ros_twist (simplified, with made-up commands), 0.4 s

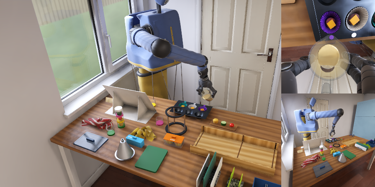R 535 101 126, -9 31 -95, -95 -31 -1, 70, tips 0 -47 176, 15 47 178, -15 45 178. Base. Camera 1797 -1179 1132, -78 41 -47, 51 85 -10

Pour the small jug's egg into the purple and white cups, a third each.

twist: {linear: {x: 0.002, y: -0.008, z: -0.029}, angular: {x: 0.33, y: 0.10, z: 0.00}}
gripper: {position: 0.056}
thumb: {thumb_x: 0.000, thumb_y: 0.000, thumb_z: 0.000}
index: {index_x: 0.000, index_y: 0.000, index_z: 0.000}
middle: {middle_x: 0.000, middle_y: 0.000, middle_z: 0.000}
cmd_vel: {linear: {x: 0.000, y: 0.000}, angular: {z: 0.000}}
